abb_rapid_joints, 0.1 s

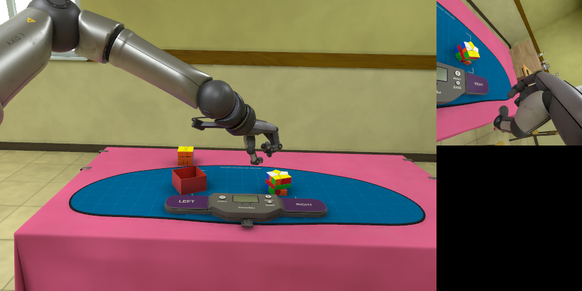R joints 118 3 -66 101 -56 31 87, 423 -576 185, 3 -30 -95, 69 -69 23, 9, tips 14 24 91, 14 55 92, 5 36 62, -9 34 55. Torso joints 722. Camera -243 -484 444, 95 2 -32, 3 -100 2
MoveAbsJ [118.5,2.6,-66.1,101.0,-56.2,30.9,86.8], vmax, fine, tool0;
g_MoveTo 9.0;
Set_thumb [14.1,24.0,90.5];
Set_index [14.4,55.0,91.8];
Set_middle [5.1,36.2,62.2];
Set_ring [-8.5,33.8,55.5];
Set_torso [721.6];

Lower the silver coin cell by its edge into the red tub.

MoveAbsJ [116.0,4.3,-59.9,97.5,-53.1,19.2,95.8], vmax, fine, tool0;
g_MoveTo 9.3;
Set_thumb [14.0,23.9,90.7];
Set_index [14.1,55.2,91.9];
Set_middle [5.1,36.3,62.3];
Set_ring [-8.5,33.8,55.6];
